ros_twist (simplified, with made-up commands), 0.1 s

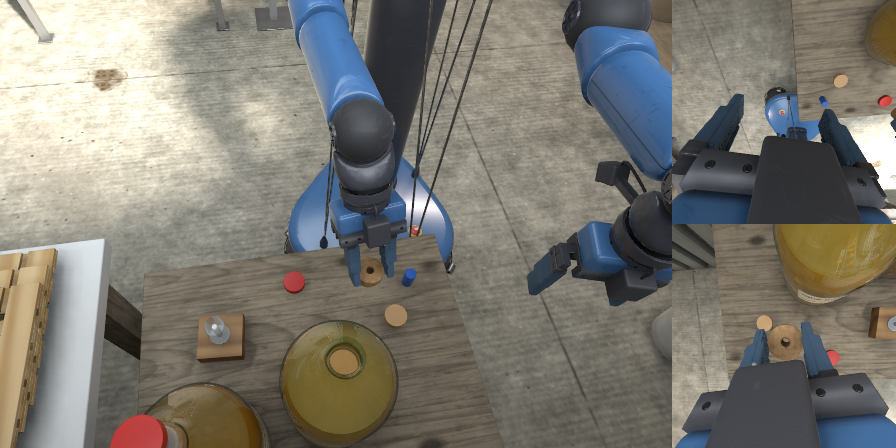R 529 -90 234, 42 15 -90, 32 -95 -1, 41. L 577 166 315, 0 0 -100, -10 -99 0, 94. Base. Camera 788 -164 818, -50 3 -87, -2 100 5

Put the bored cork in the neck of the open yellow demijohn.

right_twist: {linear: {x: 0.102, y: -0.030, z: 0.197}, angular: {x: 0.01, y: 0.00, z: -0.11}}
right_gripper: {position: 0.032}
left_twist: {linear: {x: 0.000, y: 0.000, z: 0.000}, angular: {x: 0.00, y: 0.00, z: 0.00}}
left_gripper: {position: 0.094}
cmd_vel: {linear: {x: 0.000, y: 0.000}, angular: {z: 0.00}}
